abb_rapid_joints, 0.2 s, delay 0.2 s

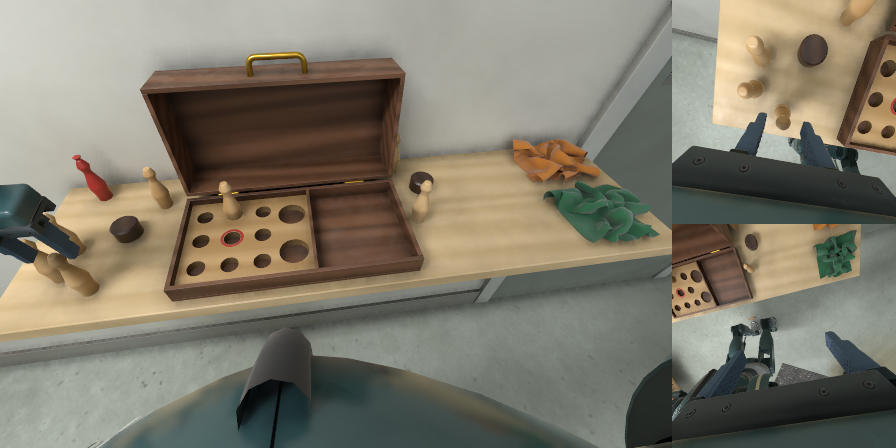R joints 1 143 24 83 -35 111 -165, 331 -348 1330, 0 0 -100, 0 -100 0, 110. L joints 67 75 -64 113 81 -88 35, 432 363 956, 17 0 -99, -1 -100 0, 48. Torso joints 388. Base. Head -8 48. Camera 107 -11 1314, 66 -9 -74, -14 -99 0
T_ROB_R: MoveAbsJ [1.1,143.2,23.7,82.8,-35.4,111.0,-164.9], vmax, fine, tool0;
T_ROB_R: g_MoveTo 110.0;
T_ROB_L: MoveAbsJ [67.4,74.9,-64.3,112.6,80.7,-87.8,35.4], vmax, fine, tool0;
T_ROB_L: g_MoveTo 48.1;
Set_torso [387.5];
Set_base [0.0,0.0,0.0];
Set_head [-8.0,47.9];

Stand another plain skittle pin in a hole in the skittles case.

T_ROB_L: MoveAbsJ [62.8,74.6,-66.4,111.9,77.1,-82.1,35.6], vmax, fine, tool0;
Set_base [-0.1,0.1,0.0];
Set_head [-8.1,47.9];
